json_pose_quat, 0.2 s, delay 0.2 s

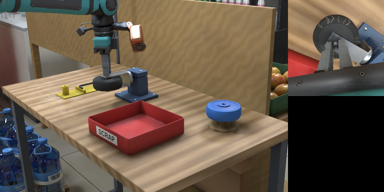R 493 306 121, 0 -1 -100, 38 92 0, 12. Camera 330 -959 481, 21 92 -34, 97 -23 -4
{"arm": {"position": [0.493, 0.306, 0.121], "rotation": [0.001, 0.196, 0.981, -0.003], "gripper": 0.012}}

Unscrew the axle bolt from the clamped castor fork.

{"arm": {"position": [0.493, 0.306, 0.123], "rotation": [-0.002, -0.349, 0.937, 0.000], "gripper": 0.000}}
